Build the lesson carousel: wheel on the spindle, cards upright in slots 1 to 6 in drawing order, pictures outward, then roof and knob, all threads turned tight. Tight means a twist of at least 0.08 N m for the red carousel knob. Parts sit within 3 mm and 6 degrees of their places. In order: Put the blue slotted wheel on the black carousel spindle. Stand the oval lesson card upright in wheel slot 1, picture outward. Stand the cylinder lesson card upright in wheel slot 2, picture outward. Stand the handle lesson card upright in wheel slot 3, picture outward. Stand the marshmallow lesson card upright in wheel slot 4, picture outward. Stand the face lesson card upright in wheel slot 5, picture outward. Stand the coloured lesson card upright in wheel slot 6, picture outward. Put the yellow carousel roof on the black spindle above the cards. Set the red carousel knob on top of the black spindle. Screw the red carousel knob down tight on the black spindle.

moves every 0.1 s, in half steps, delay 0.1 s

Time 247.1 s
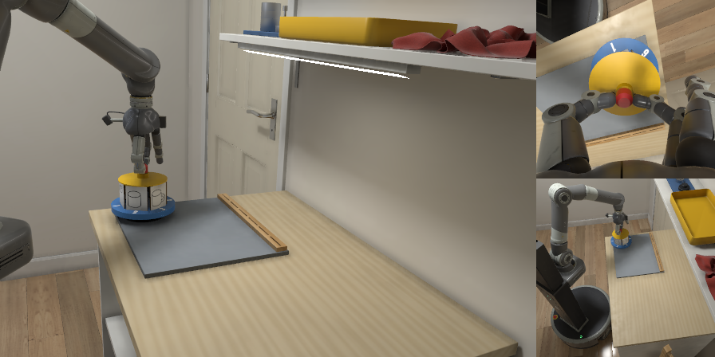C517 R417601578500600500513500599023t500473658i530601674m500520660r470607671e364489506

R500500500500598500500r500496502
R501500498500598500500i500497501r500495503e483502510
R501500498500598500500i500496502r500494503
R500500500500598500500
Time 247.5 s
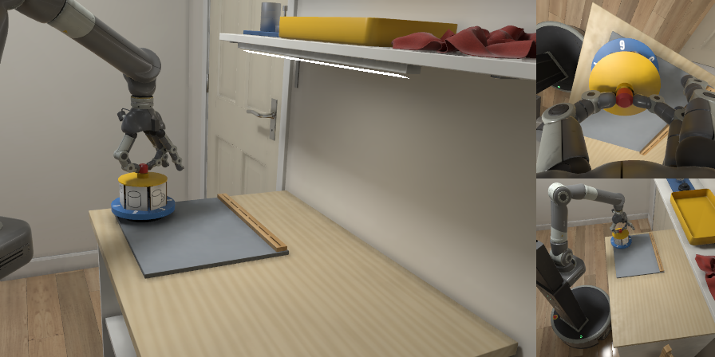C517 R417601577500600500579500562023t500474658i530597675m500520660r470602673e361489508

R501498498500598500500
R499500497500598500500r500497501
R499500497500600500500r500497501
R499498497500602500500r500496501
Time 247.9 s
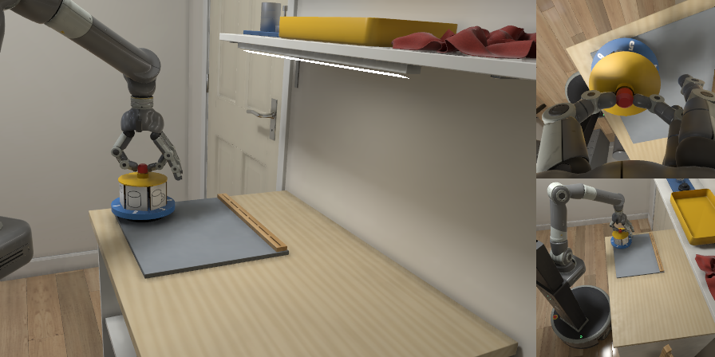C517 R417601577500600500598500479023t500474658i530595677m500520660r470596676e358490510

R498500499498604499500
R498500499498604499500
R498500499500602500500
R498500499501602498500e471508516
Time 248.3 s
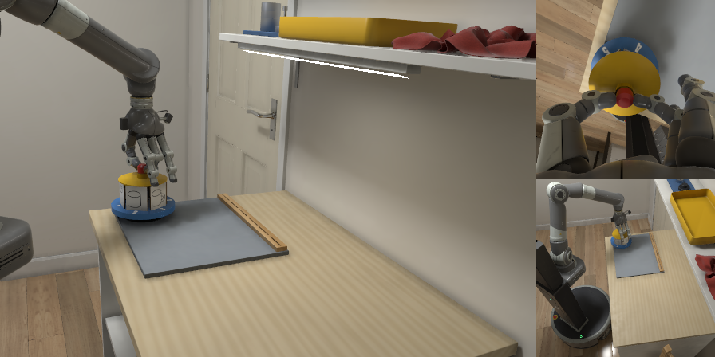C517 R417601577500600500552500415023t500474658i530594677m500520660r470594676e354491513

R498500499501604498500
R498498499500606500500
R498500499500608500500
R497500501500610500500
